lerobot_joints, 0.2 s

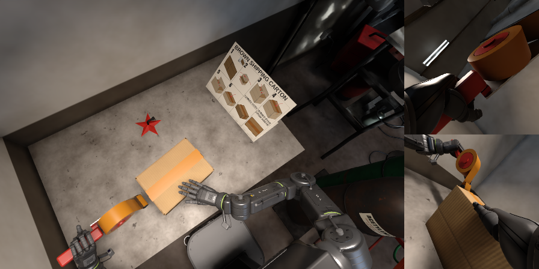R joints 28 31 -67 129 2 -64 43, 396 33 913, 27 20 -94, 74 58 34, 25, tips 46 87 63, 23 120 81, 4 129 85, -15 122 82, -34 103 72. L joints 5 11 38 88 -43 63 41, 505 412 1054, 99 -3 16, 15 47 -87, 0, tips 12 -22 105, 15 -26 80, 4 -25 71, -5 -24 69, -15 -24 67. Torso joints 762. Base. Camera 375 111 1821, 25 -25 -94, -53 -85 8
{"right_j1.pos": 27.5, "right_j2.pos": 30.8, "right_j3.pos": -66.7, "right_j4.pos": 128.8, "right_j5.pos": 1.7, "right_j6.pos": -63.6, "right_j7.pos": 43.4, "right_grip.pos": 31, "right_thumb_x.pos": 46.3, "right_thumb_y.pos": 87.4, "right_thumb_z.pos": 62.7, "right_index_x.pos": 22.5, "right_index_y.pos": 120.5, "right_index_z.pos": 81.1, "right_middle_x.pos": 3.7, "right_middle_y.pos": 129.3, "right_middle_z.pos": 85.3, "right_ring_x.pos": -14.8, "right_ring_y.pos": 121.7, "right_ring_z.pos": 81.6, "right_little_x.pos": -33.6, "right_little_y.pos": 102.8, "right_little_z.pos": 71.9, "left_j1.pos": 5.1, "left_j2.pos": 11.5, "left_j3.pos": 38.4, "left_j4.pos": 88.5, "left_j5.pos": -43.3, "left_j6.pos": 62.8, "left_j7.pos": 40.6, "left_grip.pos": 0, "left_thumb_x.pos": 12.3, "left_thumb_y.pos": -21.8, "left_thumb_z.pos": 105.5, "left_index_x.pos": 14.9, "left_index_y.pos": -26.2, "left_index_z.pos": 80.0, "left_middle_x.pos": 4.5, "left_middle_y.pos": -24.7, "left_middle_z.pos": 71.0, "left_ring_x.pos": -4.8, "left_ring_y.pos": -24.0, "left_ring_z.pos": 69.0, "left_little_x.pos": -14.6, "left_little_y.pos": -24.4, "left_little_z.pos": 67.2, "t1.pos": 762.4, "forward.pos": 0.0, "left.pos": 0.0, "turn_left.pos": 0.0}

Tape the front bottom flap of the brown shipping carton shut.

{"right_j1.pos": 28.6, "right_j2.pos": 30.1, "right_j3.pos": -67.0, "right_j4.pos": 127.2, "right_j5.pos": 5.1, "right_j6.pos": -65.6, "right_j7.pos": 42.7, "right_grip.pos": 13, "right_thumb_x.pos": 45.6, "right_thumb_y.pos": 87.6, "right_thumb_z.pos": 62.8, "right_index_x.pos": 22.3, "right_index_y.pos": 114.4, "right_index_z.pos": 88.1, "right_middle_x.pos": 3.8, "right_middle_y.pos": 105.9, "right_middle_z.pos": 104.3, "right_ring_x.pos": -14.8, "right_ring_y.pos": 118.8, "right_ring_z.pos": 84.6, "right_little_x.pos": -33.0, "right_little_y.pos": 103.1, "right_little_z.pos": 71.8, "left_j1.pos": 4.8, "left_j2.pos": 8.4, "left_j3.pos": 36.5, "left_j4.pos": 86.4, "left_j5.pos": -38.2, "left_j6.pos": 61.6, "left_j7.pos": 37.9, "left_grip.pos": 0, "left_thumb_x.pos": 12.3, "left_thumb_y.pos": -30.3, "left_thumb_z.pos": 104.4, "left_index_x.pos": 14.7, "left_index_y.pos": -25.0, "left_index_z.pos": 78.7, "left_middle_x.pos": 4.6, "left_middle_y.pos": -22.4, "left_middle_z.pos": 65.4, "left_ring_x.pos": -4.6, "left_ring_y.pos": -23.0, "left_ring_z.pos": 65.5, "left_little_x.pos": -12.8, "left_little_y.pos": -22.3, "left_little_z.pos": 62.4, "t1.pos": 761.9, "forward.pos": 0.0, "left.pos": 0.0, "turn_left.pos": 0.0}
